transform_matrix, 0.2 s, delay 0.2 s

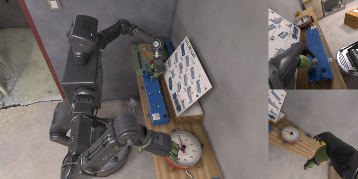R 343 -478 429, 0 0 -100, 100 0 0, 96, tips 15 -12 123, 21 106 124, 4 106 125, -13 107 122, -28 104 102. L 427 163 100, -25 -6 -97, -26 97 0, 3, tips 15 -34 124, 15 -60 126, 7 -44 70, -10 -41 62, -22 -40 55. Base. Camera 233 -730 1095, 5 62 -79, 100 -5 3
right matrix: -0.002 1.000 0.000 0.343 1.000 0.002 -0.001 -0.478 -0.001 0.000 -1.000 0.429; gripper: 0.096; thumb: 0.015 -0.012 0.123; index: 0.021 0.106 0.124; middle: 0.004 0.106 0.125; ring: -0.013 0.107 0.122; little: -0.028 0.104 0.102
left matrix: -0.934 -0.261 -0.245 0.427 -0.253 0.965 -0.062 0.163 0.253 0.005 -0.968 0.100; gripper: 0.003; thumb: 0.015 -0.034 0.124; index: 0.015 -0.060 0.126; middle: 0.007 -0.044 0.070; ring: -0.010 -0.041 0.062; little: -0.022 -0.040 0.055
base: 0.000 0.000 0.000

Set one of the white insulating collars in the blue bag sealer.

left matrix: -0.934 -0.261 -0.245 0.426 -0.253 0.965 -0.062 0.163 0.252 0.004 -0.968 0.096; gripper: 0.000; thumb: 0.015 -0.038 0.123; index: 0.015 -0.057 0.125; little: -0.021 -0.040 0.055
